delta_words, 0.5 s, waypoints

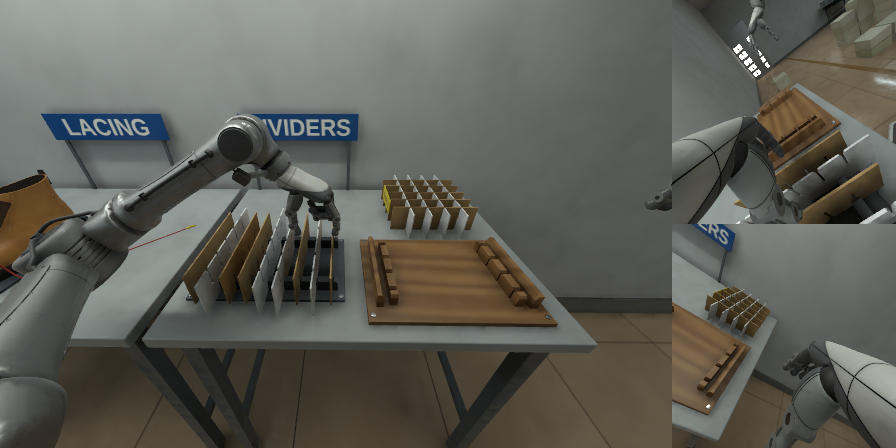R 512 188 287, 0 100 0, 15 0 99, 104, tips 9 -10 133, 25 112 135, 7 113 135, -11 113 131. L -45 314 448, 5 100 0, -100 5 1, 45, tips 12 -9 134, 17 -93 136, 6 -47 80, -11 -43 71. Base. Head 9 33. Camera 439, 0 55 83, 100 0 0

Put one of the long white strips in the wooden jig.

R right 0t500500500i500500500r500500500 L down 12 tipaway 0 close 26t503483500i500520499m500500500r500500500 B500500500
